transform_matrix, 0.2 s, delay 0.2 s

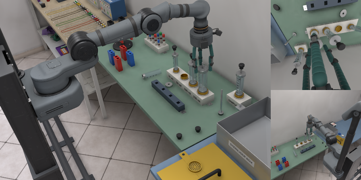R 742 -75 198, 3 -1 -100, -54 84 -2, 62. Base. Camera -50 -1085 1069, 31 73 -60, 87 -48 -13
matrix: -0.839 -0.543 0.026 0.742 -0.543 0.840 -0.008 -0.075 -0.018 -0.021 -1.000 0.198; gripper: 0.062
base: 0.000 0.000 0.000

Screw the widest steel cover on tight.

matrix: -0.055 -0.998 0.027 0.742 -0.998 0.055 -0.008 -0.074 0.007 -0.028 -1.000 0.198
